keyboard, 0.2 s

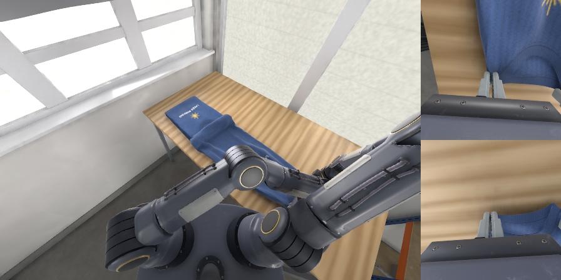R 488 707 229, 1 100 1, -70 1 -72, 3. L 361 707 139, 0 100 0, 70 0 71, 4. Base. Head 0 54. Camera 754, 0 81 58, 100 0 0

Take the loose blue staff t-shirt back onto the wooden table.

R> z2 L> x3 B -9 -10 0.0
